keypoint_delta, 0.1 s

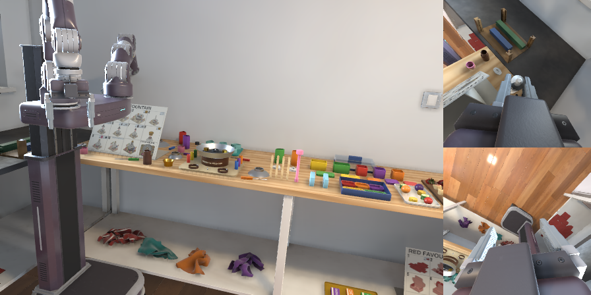R -416 200 941, 0 100 0, -87 0 -49, 94. L -693 229 2026, -71 65 -27, -41 -6 91, 26. Base. Camera 1337, 1 25 97, 100 -6 0

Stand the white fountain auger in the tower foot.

R500500500 L551466497495494526477495534 B500500500
